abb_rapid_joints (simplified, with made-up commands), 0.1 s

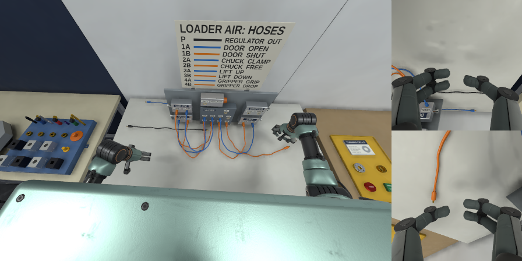R joints 11 31 82 20 -82 -47, 507 -484 93, 18 -19 -97, 72 69 0, 22, tips 0 -20 129, 12 19 130, -12 19 131. L joints -28 30 131 23 -84 -74, 330 300 127, 26 -2 -97, 5 100 -1, 22, tips 0 20 129, 12 -19 130, -12 -19 130. Torso joints 862. Base. Camera 119 4 787, 50 3 -86, 6 -100 0
T_ROB_R: MoveAbsJ [10.5,31.0,81.8,20.4,-82.5,-47.4], v10, fine, tool0;
T_ROB_R: g_MoveTo 22.2;
T_ROB_R: Set_thumb [0.0,-20.4,129.2];
T_ROB_R: Set_index [11.5,18.9,130.5];
T_ROB_R: Set_middle [-11.5,18.9,130.5];
T_ROB_L: MoveAbsJ [-28.2,30.1,131.4,22.6,-84.0,-73.5], v10, fine, tool0;
T_ROB_L: g_MoveTo 22.1;
T_ROB_L: Set_thumb [0.0,19.9,129.3];
T_ROB_L: Set_index [11.5,-19.2,130.5];
T_ROB_L: Set_middle [-11.5,-19.3,130.2];
Set_torso [862.1];
Set_base [0.0,0.0,0.0];

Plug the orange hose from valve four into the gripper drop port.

T_ROB_R: MoveAbsJ [9.1,35.1,80.0,21.8,-82.6,-33.6], v300, fine, tool0;
T_ROB_R: Set_thumb [0.0,-20.7,129.5];
T_ROB_R: Set_index [11.5,18.8,130.5];
T_ROB_R: Set_middle [-11.5,18.6,130.4];
T_ROB_L: g_MoveTo 22.2;
T_ROB_L: Set_thumb [0.0,20.2,129.1];
T_ROB_L: Set_index [11.5,-19.0,130.4];
T_ROB_L: Set_middle [-11.5,-19.9,130.2];
Set_base [0.2,0.0,0.0];
